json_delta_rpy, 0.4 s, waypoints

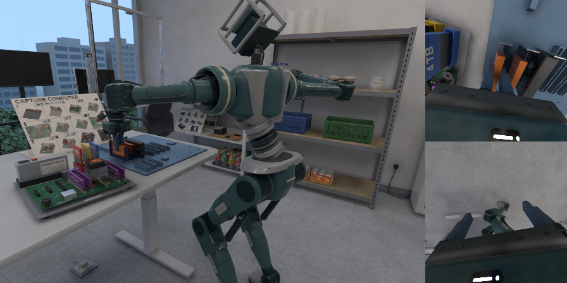R 140 -498 188, 1 1 -100, -91 -42 -1, 110. L 399 448 71, 0 0 -100, 25 -97 0, 12. Base. Camera -645 826 413, 72 -64 -28, -66 -75 3

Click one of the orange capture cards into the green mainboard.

{"right": {"position": {"x": 0.0, "y": 0.1, "z": 0.1}}, "left": {"position": {"x": -0.4, "y": 1.4, "z": 17.0}, "rotation": {"roll": 0.1, "pitch": 0.0, "yaw": 0.0}, "grip": 0.00}}
